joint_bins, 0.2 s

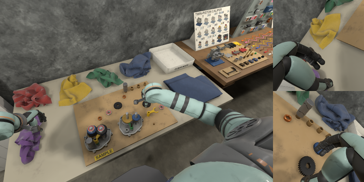R joints 14 45 -29 107 40 -89 89, 448 -312 88, -1 0 -100, 92 -38 -1, 55, tips 12 6 105, 20 73 105, 5 73 105. L joints 66 58 -82 104 57 -55 78, 508 177 160, 0 0 -100, -96 28 0, 30, tips 13 -18 105, 20 -60 106, 6 -60 105. Torso joints 359. Base. Camera 77 -40 688, 57 -33 -75, -49 -87 1

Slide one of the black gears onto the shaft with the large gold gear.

132 128 127 103 122 152 116 174 128 128 128 128 128 128 128 128 128 128 128 128 128 128 128 128 94 128 128 128 128 128 128 128 128 128 128 128 128 128
